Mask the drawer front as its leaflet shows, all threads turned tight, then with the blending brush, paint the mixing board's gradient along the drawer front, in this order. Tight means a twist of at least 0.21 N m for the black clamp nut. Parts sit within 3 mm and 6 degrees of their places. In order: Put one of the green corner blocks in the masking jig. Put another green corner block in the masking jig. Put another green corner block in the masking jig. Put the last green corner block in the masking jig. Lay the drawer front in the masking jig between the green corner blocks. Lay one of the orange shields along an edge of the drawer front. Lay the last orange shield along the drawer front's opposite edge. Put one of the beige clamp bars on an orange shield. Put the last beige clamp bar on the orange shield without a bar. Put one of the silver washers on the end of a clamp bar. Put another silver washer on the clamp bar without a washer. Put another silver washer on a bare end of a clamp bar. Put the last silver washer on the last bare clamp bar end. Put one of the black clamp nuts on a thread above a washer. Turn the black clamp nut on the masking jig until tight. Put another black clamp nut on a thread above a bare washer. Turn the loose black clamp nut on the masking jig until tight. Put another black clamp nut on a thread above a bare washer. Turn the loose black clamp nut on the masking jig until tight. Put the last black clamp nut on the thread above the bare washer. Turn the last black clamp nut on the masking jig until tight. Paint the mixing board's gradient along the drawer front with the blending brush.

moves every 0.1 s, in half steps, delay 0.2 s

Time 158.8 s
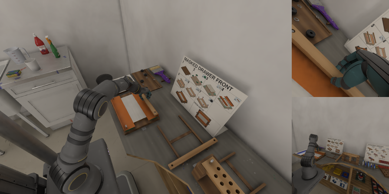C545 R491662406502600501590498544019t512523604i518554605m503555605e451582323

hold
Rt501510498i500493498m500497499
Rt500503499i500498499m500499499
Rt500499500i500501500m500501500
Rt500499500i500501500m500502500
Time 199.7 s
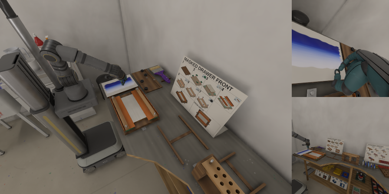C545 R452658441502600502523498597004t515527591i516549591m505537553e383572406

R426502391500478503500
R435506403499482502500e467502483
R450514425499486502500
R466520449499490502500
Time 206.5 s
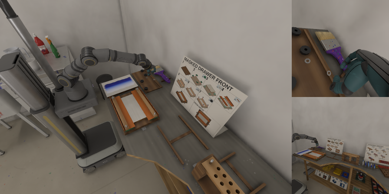C545 R507659469501600503572497570012t515522590i514557592m506536563e416590423

R511542506
hold
hold
hold
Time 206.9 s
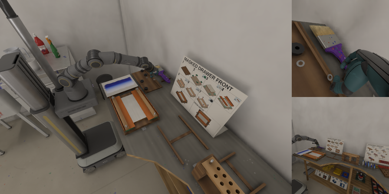C545 R511667472502600503575497566012t515522590i514557592m506536563e421597428

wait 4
R500500497
hold
hold
R498498499
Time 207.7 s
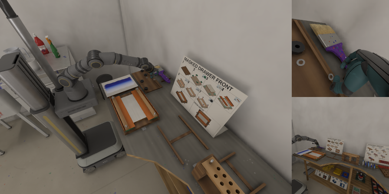C545 R511668472502600503575496566012t515522590i514557592m506536563e422598428

hold
hold
hold
R500516500
R500534500
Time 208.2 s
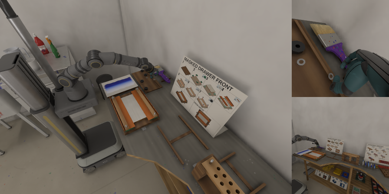C545 R511668472502600503575496566012t515522590i514557592m506536563e421598428

R500546500
R500544500498500499500
R498532499
hold
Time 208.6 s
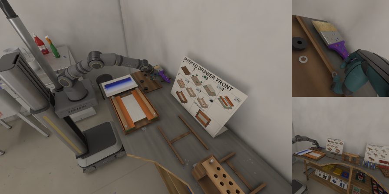C545 R511673472502600503575496566012t515522590i514557592m506536563e422599428

hold
hold
hold
hold
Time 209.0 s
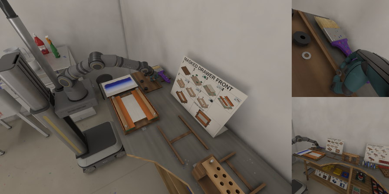C545 R511676472503600502575496566012t515522590i514557592m506536563e423600428

Rt500505500i501495500
hold
Ri500495500
Ri500495500
Ri500495500
Rt500501500i501495500
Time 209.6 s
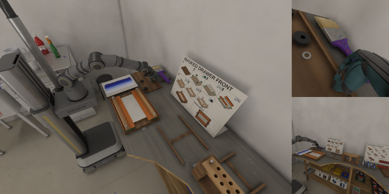C545 R511676472503600502575496566006t515526590i515553592m506536563e423600428

Rt500499499i500499499
Rt500501499i500498498m500500498
Rm500500497
Rt500503499i500497499
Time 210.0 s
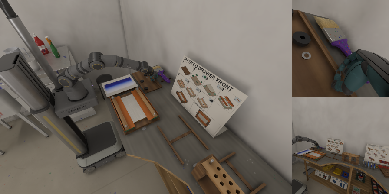C545 R511675472503600502575496566004t515526591i515550592m506536563e423600428

Rm500500497
Rm500500497
Rt501503499
Rm500500498
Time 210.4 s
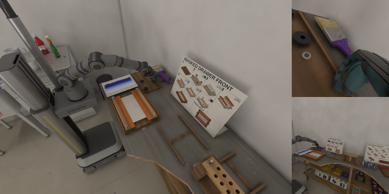C545 R511675472503600502575496566004t514526590i515549591m506536559e423600428

Rm500501498
hold
R501498498
hold
